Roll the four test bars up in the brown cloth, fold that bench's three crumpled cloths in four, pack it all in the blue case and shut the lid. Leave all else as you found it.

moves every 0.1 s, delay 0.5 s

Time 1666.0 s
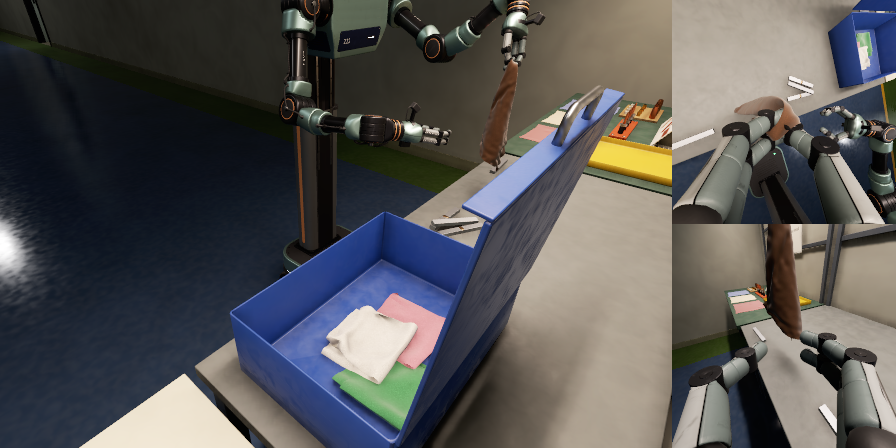C533 R578602538591518537537500407036t500473645i512525646m488526647e467596572 L628559562488586450423460451000t500491640i512500646m488503644e592557637

L499499502502483510500
L499499501502484510500
L499499501503484510500
L499499501503483510500
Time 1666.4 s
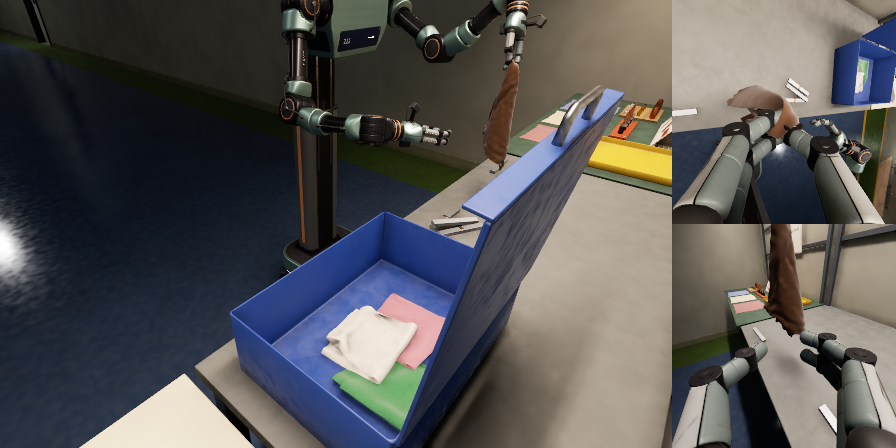C533 R578602538591518537537500407036t500473645i512525646m488526647e467596572 L628559561488586450444452433000t500490640i512500645m488503643e592558637

L499499501502483510500
L499499501502484509500
L499499501501490506500
hold
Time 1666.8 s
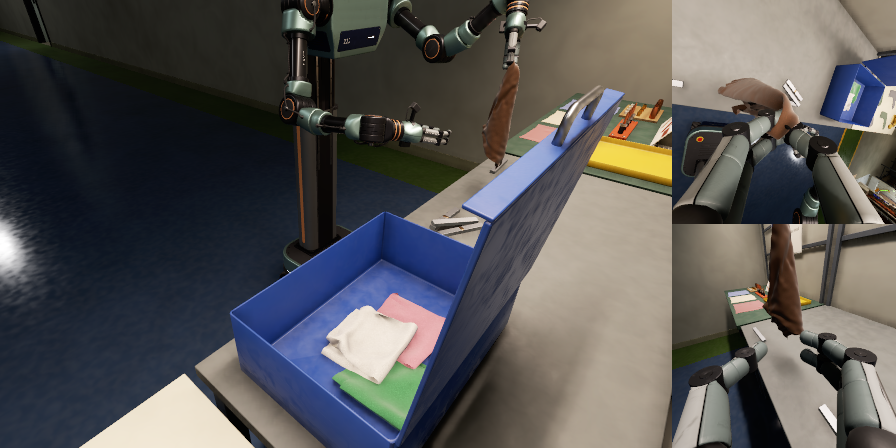C533 R578602538591518537537500407036t500473645i512525646m488526647e467596572 L628559561488586450469449420000t500490640i512500645m488504643e592557637

hold
hold
hold
hold
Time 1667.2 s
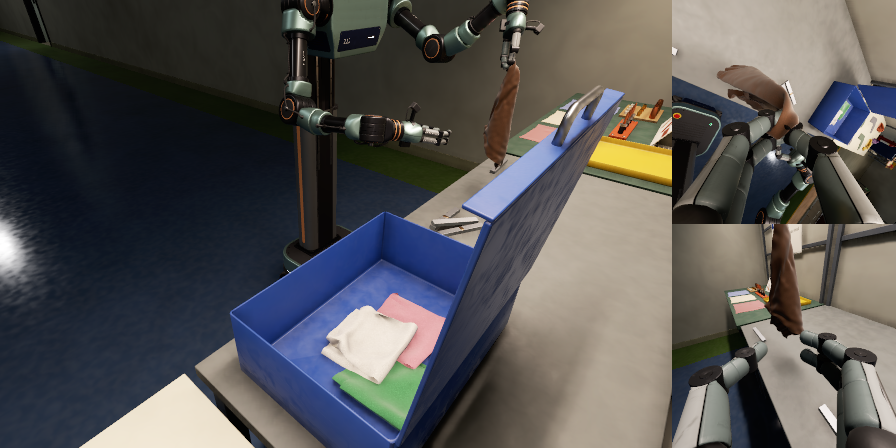C533 R578602538591518537537500407036t500473645i512525646m488526647e467596572 L628559561488586450493449414000t500490640i512501645m488504643e592557636

hold
hold
hold
hold
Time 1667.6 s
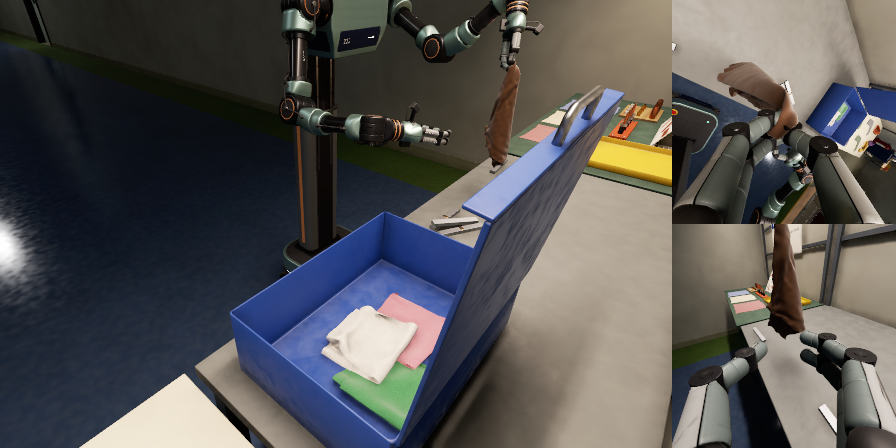C533 R578602538591518537537500407036t500473645i512525646m488526647e467596572 L628559561488585450493449415000t500490640i512501644m488504643e592558636

hold
hold
hold
hold
hold
